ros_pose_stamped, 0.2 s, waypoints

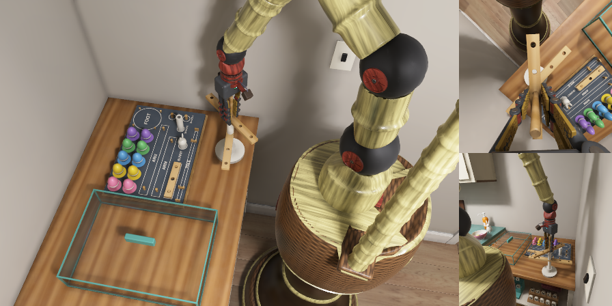R 437 -203 214, 0 0 -100, 52 86 0, 26. Base. Camera 147 593 1236, 19 -53 -83, -93 -35 1
pose: {position: {x: 0.4371, y: -0.2028, z: 0.2144}, orientation: {x: -0.269, y: -0.963, z: -0.001, w: 0.001}}
gripper: {position: 0.0257}
base: {forward: 0.0000, left: 0.0000, turn_left: 0.000}

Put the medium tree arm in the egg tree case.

pose: {position: {x: 0.4375, y: -0.2029, z: 0.2146}, orientation: {x: -0.269, y: -0.963, z: 0.000, w: -0.002}}
gripper: {position: 0.0155}
base: {forward: 0.0002, left: -0.0001, turn_left: 0.000}
